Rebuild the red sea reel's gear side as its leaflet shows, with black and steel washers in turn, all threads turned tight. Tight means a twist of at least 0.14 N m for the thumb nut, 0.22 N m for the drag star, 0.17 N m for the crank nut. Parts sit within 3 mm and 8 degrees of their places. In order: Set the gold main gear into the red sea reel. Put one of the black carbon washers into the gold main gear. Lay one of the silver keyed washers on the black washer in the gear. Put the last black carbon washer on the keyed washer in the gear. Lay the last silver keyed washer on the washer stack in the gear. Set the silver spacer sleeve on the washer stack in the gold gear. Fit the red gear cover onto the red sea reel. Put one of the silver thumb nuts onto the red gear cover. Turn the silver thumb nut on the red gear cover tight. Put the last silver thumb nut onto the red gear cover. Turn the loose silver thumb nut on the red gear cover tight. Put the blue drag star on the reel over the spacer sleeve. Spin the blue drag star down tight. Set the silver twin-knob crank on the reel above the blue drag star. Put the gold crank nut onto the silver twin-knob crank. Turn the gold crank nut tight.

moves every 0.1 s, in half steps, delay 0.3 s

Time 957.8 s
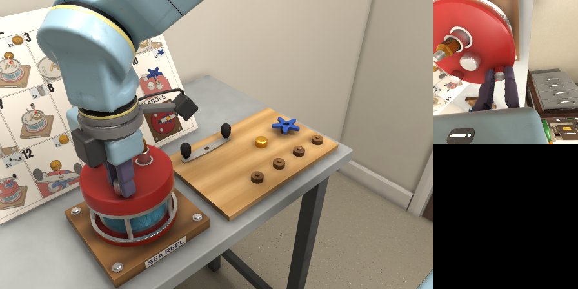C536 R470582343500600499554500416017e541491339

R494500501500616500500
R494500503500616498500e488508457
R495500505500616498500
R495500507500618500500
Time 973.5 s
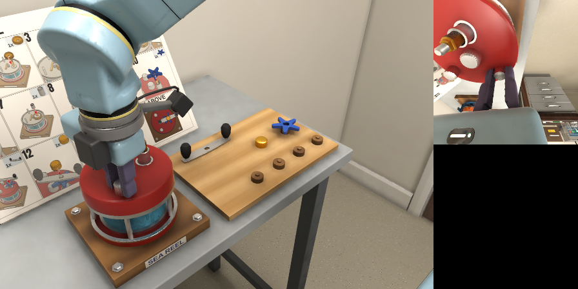C536 R470582343500600500566500425017e540491334

R494500499500612500500
R494500501500610498500
R494500503500612498500
R495500505500608500500e486514460
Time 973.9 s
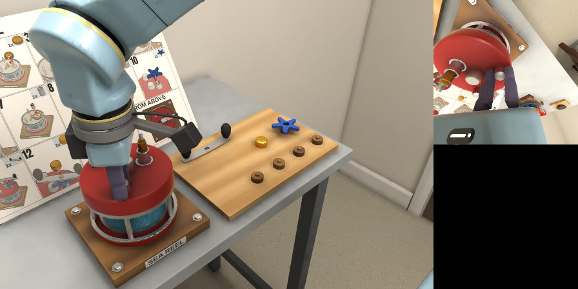C536 R468582342500600500487500401017e538492326

R496500503500582500500
R498500502500554500500
R498500502500540500500
R500500502500536500500
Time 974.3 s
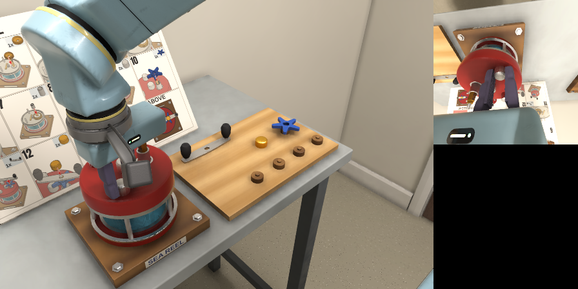C536 R467582343500600500420500440017e536495319

R500500502500536500500
R500500502500542500500
R499500504500568500500
R499500506500594500500
